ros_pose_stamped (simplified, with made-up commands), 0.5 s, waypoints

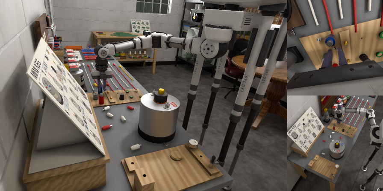R 665 -409 55, 1 0 -100, -97 26 -1, 19. Base. Camera 1103 533 518, -57 -70 -43, -80 60 7
pose: {position: {x: 0.6646, y: -0.4088, z: 0.0555}, orientation: {x: -0.610, y: 0.792, z: -0.002, w: 0.004}}
gripper: {position: 0.0186}
base: {forward: 0.0000, left: 0.0000, turn_left: 0.000}

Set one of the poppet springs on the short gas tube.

pose: {position: {x: 0.6666, y: -0.4128, z: 0.0495}, orientation: {x: -0.611, y: 0.792, z: -0.006, w: 0.003}}
base: {forward: -0.0005, left: -0.0004, turn_left: 0.000}
